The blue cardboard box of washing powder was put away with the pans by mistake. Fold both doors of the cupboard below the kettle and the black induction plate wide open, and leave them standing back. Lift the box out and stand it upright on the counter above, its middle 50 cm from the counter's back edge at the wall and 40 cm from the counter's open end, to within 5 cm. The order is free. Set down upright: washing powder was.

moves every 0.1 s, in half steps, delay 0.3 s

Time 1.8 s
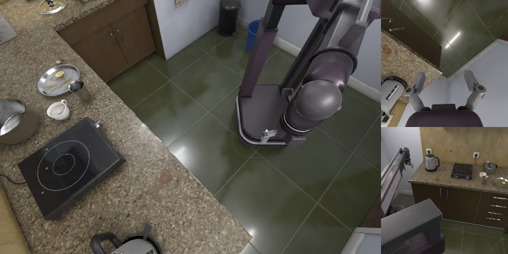C562 R556623305500600500600500498070e569574326

hold
R493500499494504500500
R483500498489510501500
R470498500483516501500
R457496499476520503500
R449494500472524504500
R445490501471524506500
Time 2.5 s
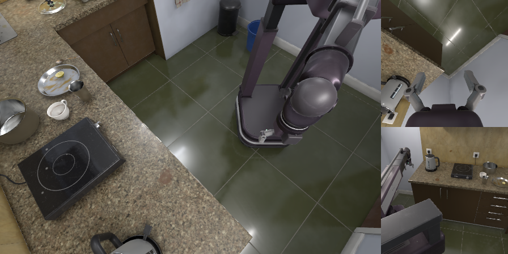C562 R553623305499600493600500491070e566574329

R441488506472524507500
R441486509474524508492
R437482510472526510500
R434480513471526511486
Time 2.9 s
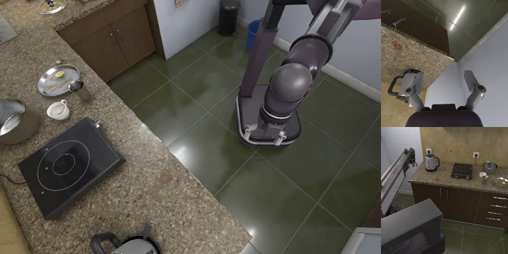C562 R541621305493596473597500474070e559574338

R434478519472524513500
R432476522474524514493
R431474526475524515500
R429470530475524515493
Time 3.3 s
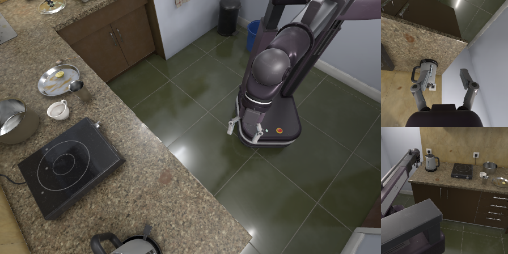C562 R527617308479588457590500456056e553574348

R431468535477524517500
R430466539477526517496
R431464543478526518500
R430462547478524521500
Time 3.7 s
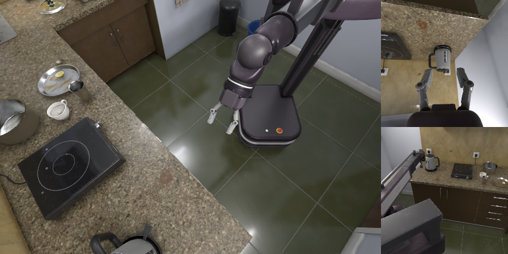C562 R512611315461575447581500441045e548574358

R433460553480524522500
R434460559481526521500
R445464552484522521500
R458470543488516516500
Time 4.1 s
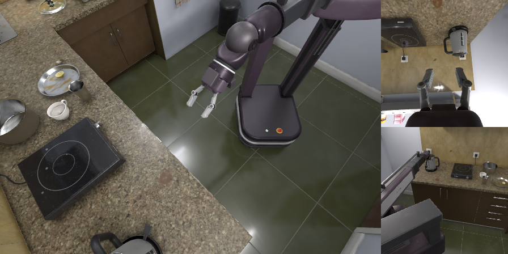C562 R497603325442560445569500427042e544574368

R475480528492512512500
hold
R499498501
hold
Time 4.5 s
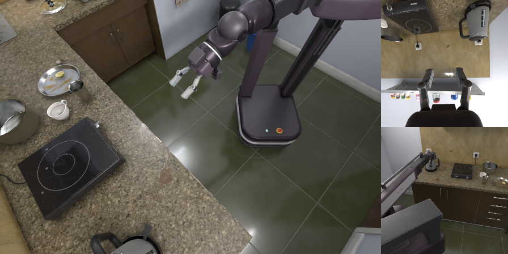C562 R487597334429547448559500419042e542574375

hold
R500502500
R500506500
R500514500e500512500
R500520500e500520500
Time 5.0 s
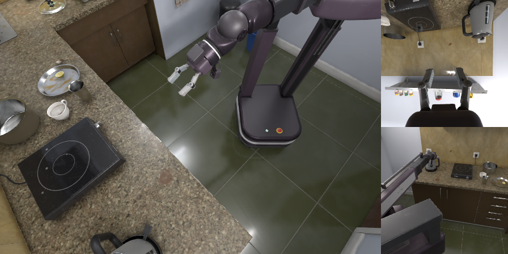C562 R487597334428546449558500418042e542574375

R500528500e500526500
R499534499e499534499
R499540499e499540499
R501546499e500542500
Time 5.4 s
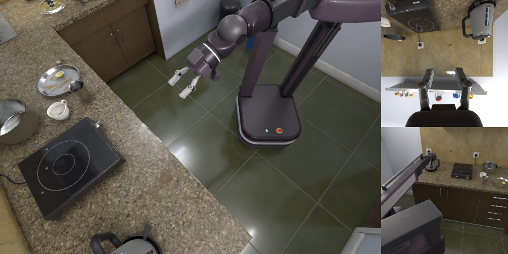C562 R487601335428546449558500418042e542578375

R501550499e500544500
R500556500e496544499
R500558500e496544499
R500554500e497544500
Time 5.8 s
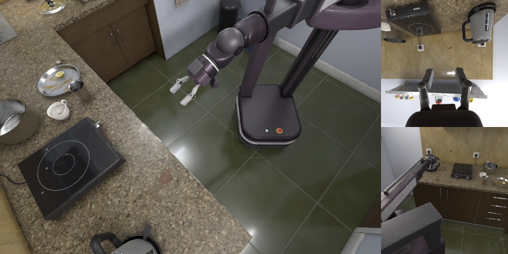C562 R487610334428547449558500419042e542587375

R500552500e500544500
R500550500e500544500
R500552500e500544500
R500552500e500544500
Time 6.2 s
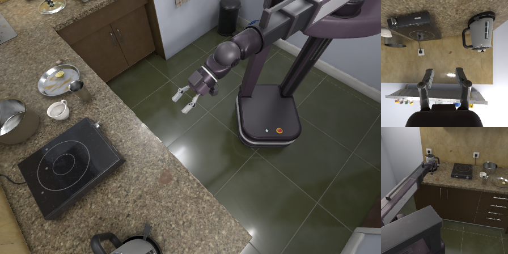C562 R487621334429548449558500419042e542598375

R500552500e500544500
R500552500e500544500
R500552500e500544500
R500552500e500544500
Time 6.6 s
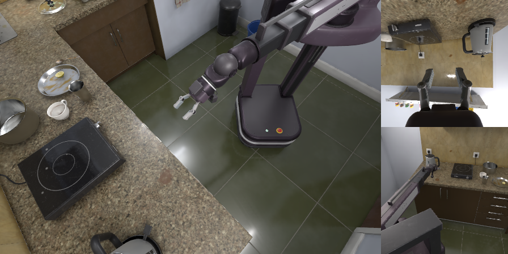C562 R487631334429548449558500418042e542607375

R500550500e500544500
R500552500e500544500
R500552500e500544500
R501552499e499544499
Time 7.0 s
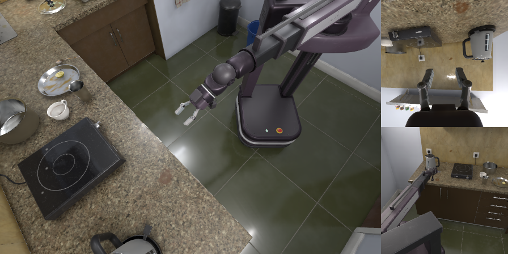C562 R487641334429548449558500418042e542617375

R501552499e499544499
R500550500e500544500
R500550500e499544501
R500550500e499544501
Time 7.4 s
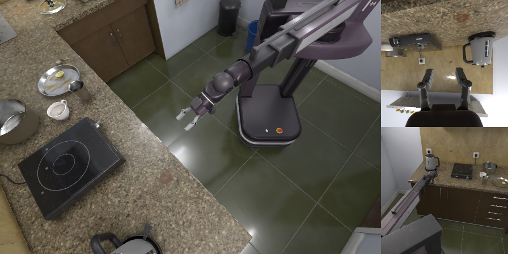C562 R487651334429548449558500419042e542628374

R500552500e499544499
R500552500e499544499
R500552500e499544499
R500552500e499544499
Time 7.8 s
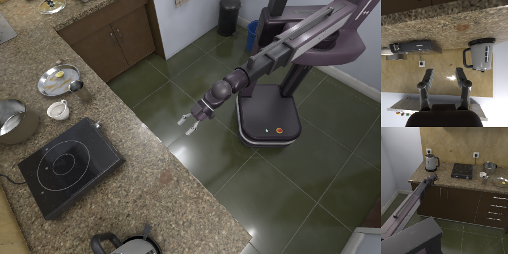C562 R487661334429548449558500419042e542638375

R500552500e499544499
R500552500e499544499
R500552500e499544499
R500550500e500544500
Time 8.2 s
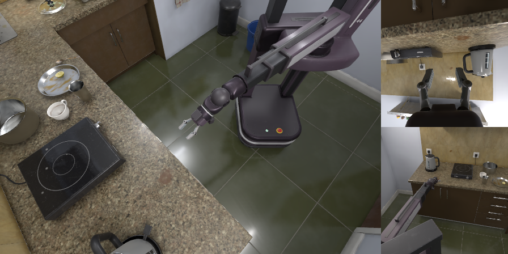C562 R487671334429548449558500418042e542648375

R500550500e500544500
R500552500e499544499
R500552500e499544499
R500548500e500544500
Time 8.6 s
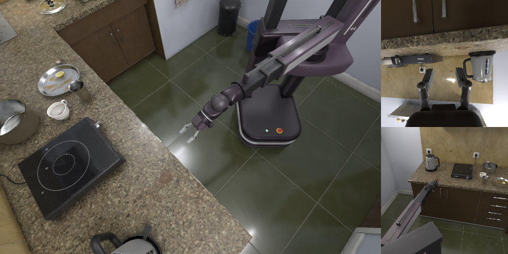C562 R487681334428548449558500418042e542658375

R500546500e500544500
R500540500e501544501
R500532500e501536501
R500522500e500524500
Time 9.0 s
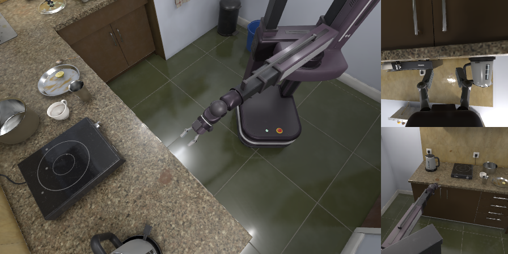C562 R487691334428547449558500419042e542668375

R500514500e499514499
R501508499
hold
R499500499
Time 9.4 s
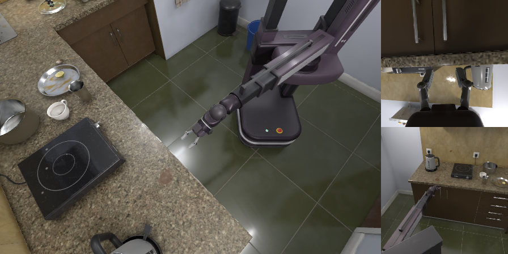C562 R487696335428546449558500418042e542674375

hold
hold
hold
R500504500
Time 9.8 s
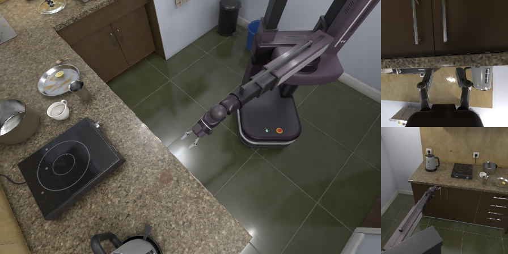C562 R487696334428547449558500419042e542674375

R500512500e501512501
R500522500e500522500
R500534500e500534500
R500546500e500542500
R500556500e499546499
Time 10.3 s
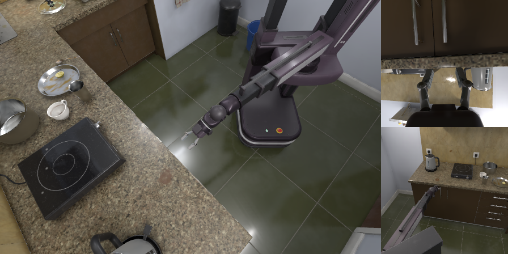C562 R487698334428546449558500419042e542676375

R500556500e499544499
R500554500e499544499
R500554500e499544499
R500552500e500544500
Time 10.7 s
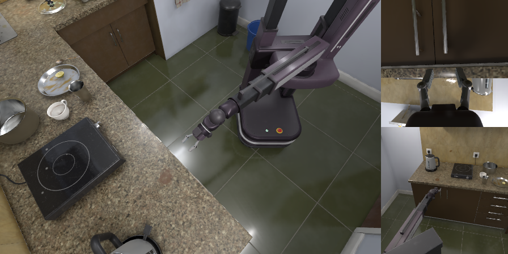C562 R487708334428547449558500418042e542686375

R500552500e500544500
R501550499e500544500
R501552499e500544500
R500550500e500544500
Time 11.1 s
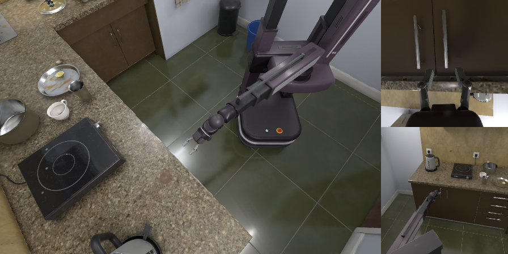C562 R487718334429548449558500418042e541696375

R500552500e499544501
R500552500e499544501
R500550500e500544500
R500542500e501544501
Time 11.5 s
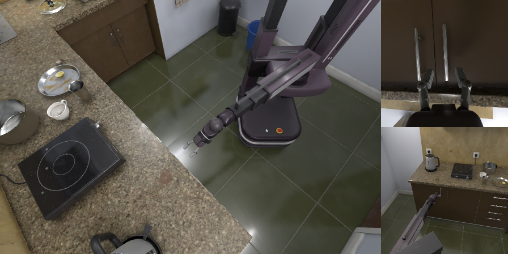C562 R487728334428548449558500418042e542706375

R500532500e503538503
R500516500
hold
hold
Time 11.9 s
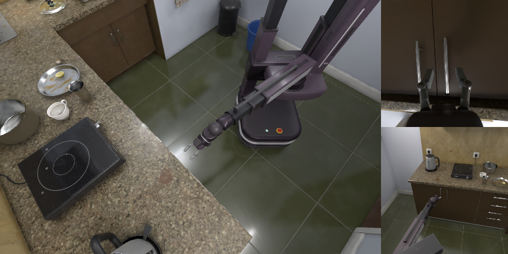C562 R487737334428547449558500419042e542715375

hold
R497502497
R484502485500498500500
R468500473500496500500
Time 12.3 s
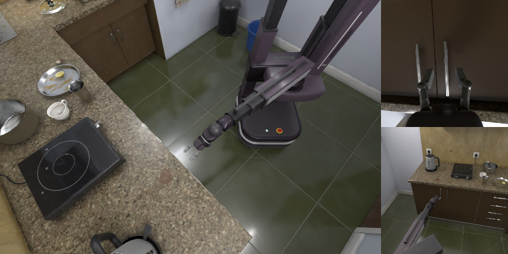C562 R487738334428546449558500419042e542716375

R454500464500496500500
R451500461
R454500464500498500500
R459500468
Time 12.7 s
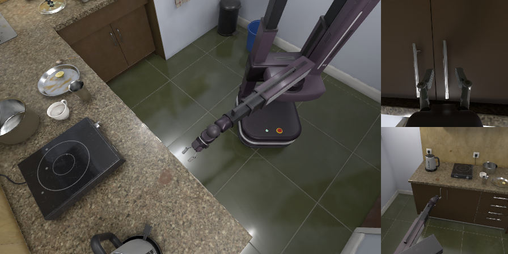C562 R482738330429546447559500420042e535716370

R463500472
R472500477
R485500487
R494500495
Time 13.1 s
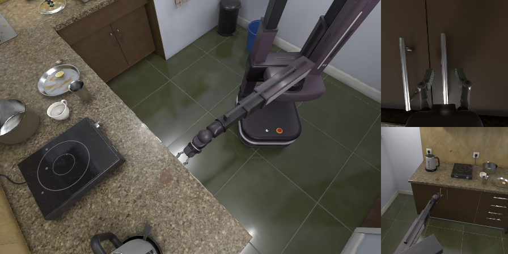C562 R474738324429547447560500420042e528716365

hold
R500500500500500500460
R501500501500500500460
R501500501500500500460
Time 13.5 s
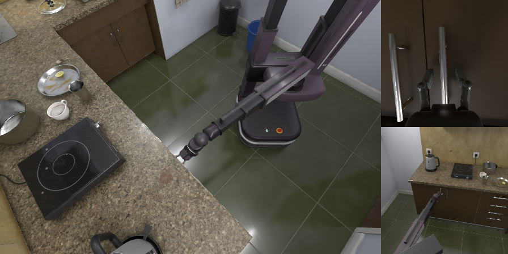C562 R470738320430547447560500420042e524716362

R500500500500500500466
hold
hold
hold
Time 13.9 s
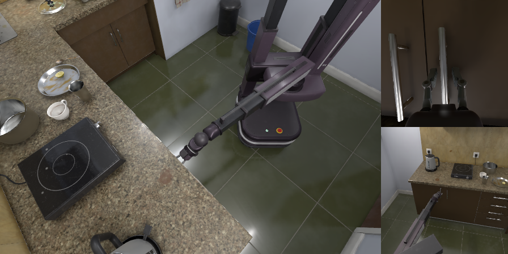C562 R470738321430547447560500420016e524716362

hold
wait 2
R516500512500504500500
R535500527500508500500
R562500542500514500500
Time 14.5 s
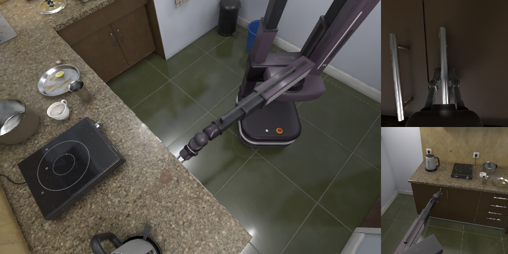C562 R470738321429547447560500420011e524716362

R581500554500518500500
R598500559500520500500
R605500554500520500500
R607500548500522500500
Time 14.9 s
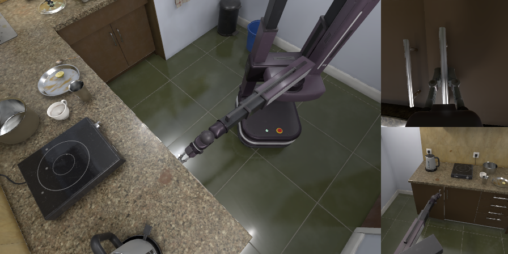C562 R480738329424546454551500414011e537716367

R607500543499522499500
R607500534499520499500
R611500530500520500500
R609500523500522500500
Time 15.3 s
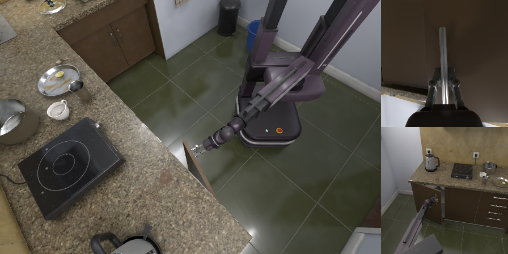C562 R500738339418547467538501408011e555716371

R611500517499522499500
R611500511499520499500
R611502506500520500500
R610502500500520500500
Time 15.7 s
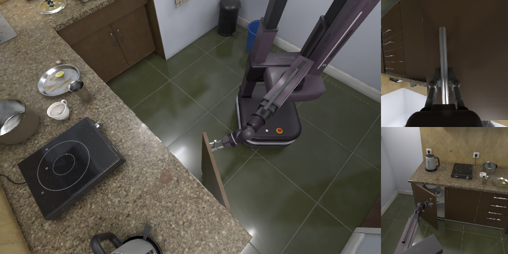C562 R526738345413546483520500402011e584716373

R612502493500520500500
R610502486500518500500
R608502482500516500500
R606502475499512499500
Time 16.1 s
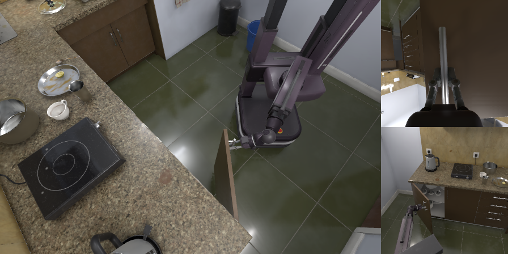C562 R551738345411546496504500400011e605716369

R606502469500510500500
R603502464500506500500
R603502458500504500500
R600502453500504500500
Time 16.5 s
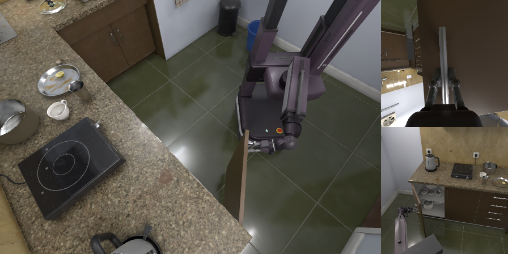C562 R574738340412546505494500400011e624716362

R596502447
R593502442500502500500
R592502437500504500500
R589502432
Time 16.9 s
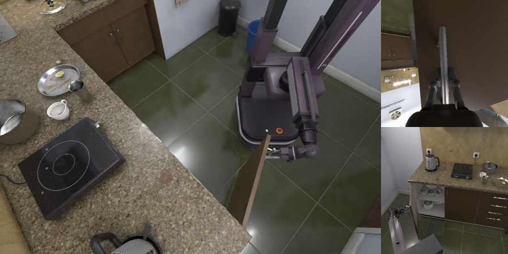C562 R596738330412546509490500400011e641716351

R586502426500502497500
R581502422500504497500
R577502418501504499500
R572502411501504499500
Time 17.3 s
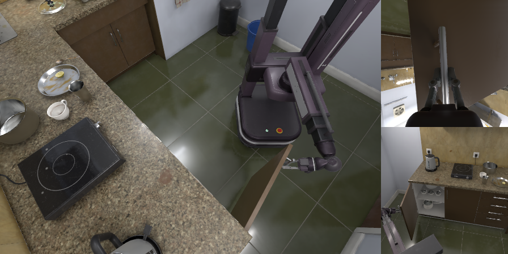C562 R615738315412546511487499401011e656716335

R566502409
R561502409500502497500
R550502415
R539502430501502499500
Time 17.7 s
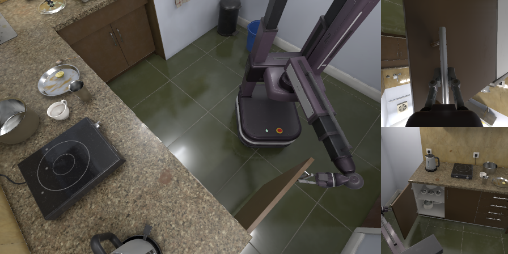C562 R630738297412546515483500401011e669716314

R526502451
R514502475
hold
hold
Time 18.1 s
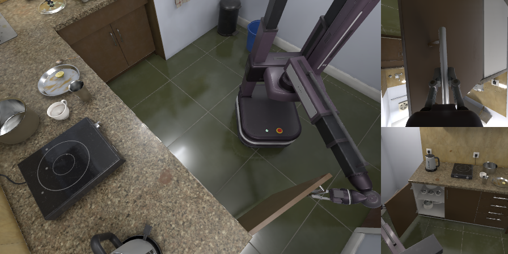C562 R638738282413546517481500402011e676716299

R503502500
R500500500500500500500
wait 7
R500500500500500500517
hold
hold
hold
hold
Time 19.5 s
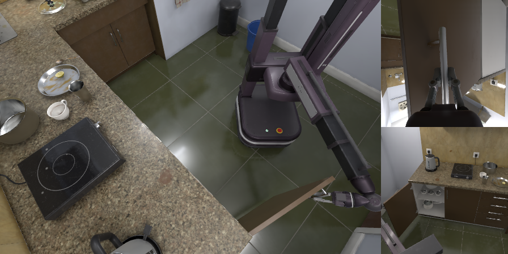C562 R638738281413546517481500402011e676716298

hold
hold
R511500497500498500500
R529500494500496500500
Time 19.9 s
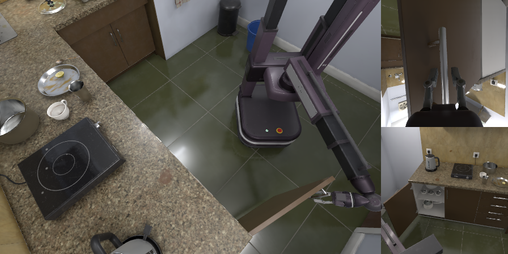C562 R638738281413546517481500402028e676716298

R542500495500494500500
R545500501500494500500
R550500516500494500500
R557500533500492500500
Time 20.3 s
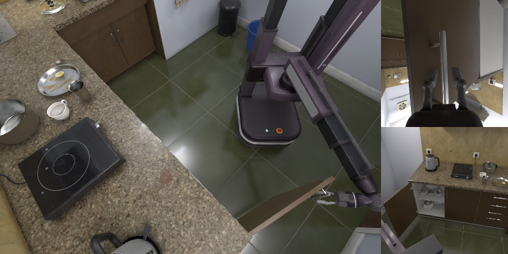C562 R644738281413546514484500401028e681716298

R554500554500492500500
R548500575500494500500
R529500593500496500500
R504500600500498500500
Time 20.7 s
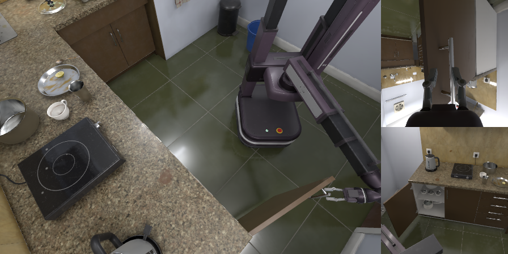C562 R655738287412546509489500401028e691716307

R469500596500498500500
R442500585
R420500568
R408500554
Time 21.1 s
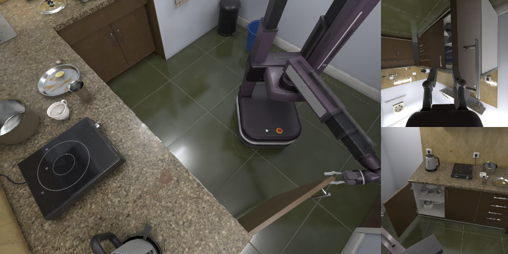C562 R656738308412546507492500400028e691716328

R400500539500502500500
R397500528500502500504
R395500518500504500500
R392500513500504500500
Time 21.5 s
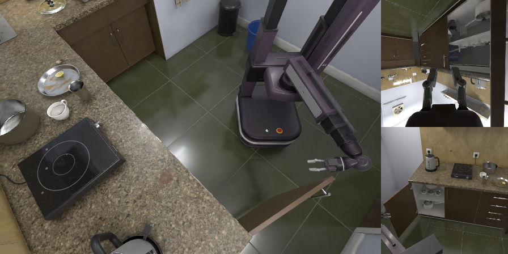C562 R637738320412546507492500400028e675716341

R390500506500504500500
R390500503500504500500
R390498503500506500500
R390498503500506500504
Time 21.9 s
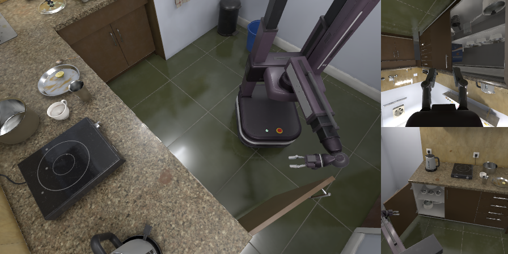C562 R614738324412547510489500401032e655716344

R390498503500504500500
R390498503500504500500
R393498505
R390498506500504500500
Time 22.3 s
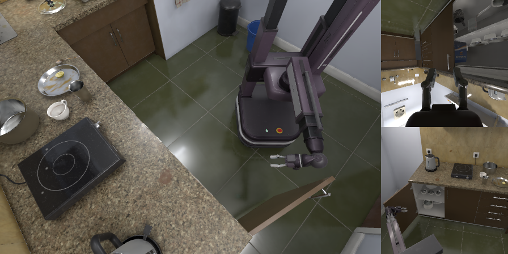C562 R590739325413547514485500401036e635716343

R391498507
R390498506499502501505
R388498507499502501500
R391498507501504501500
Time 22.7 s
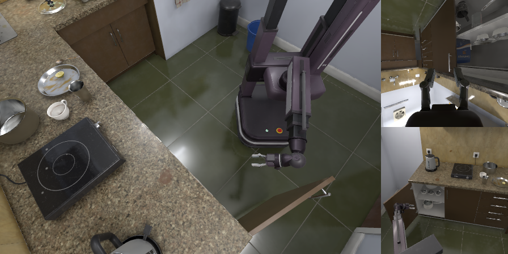C562 R567739326413547516482500402036e616716343

R391498507
R388500507500502500500
R388500507
R388498507500502500500
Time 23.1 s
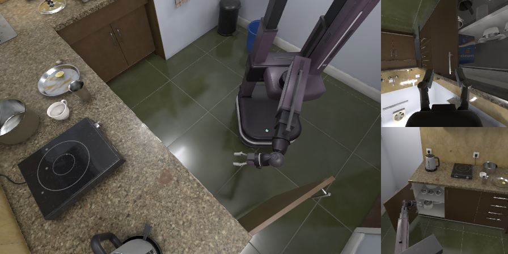C562 R546738328413547518480500402041e601716342

R391498507500504500500
R390498508
R387498508500502500500
R390498508500502500500
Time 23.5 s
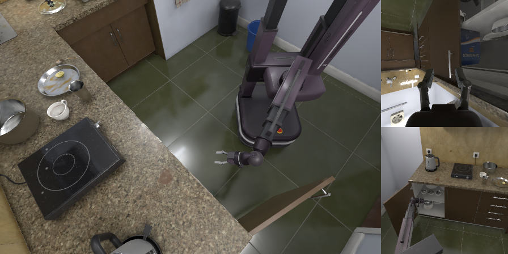C562 R523738330414547519478500402041e580716342

R390498508500504500500
R389498510
R390500511500502500500
R390500514500502500500
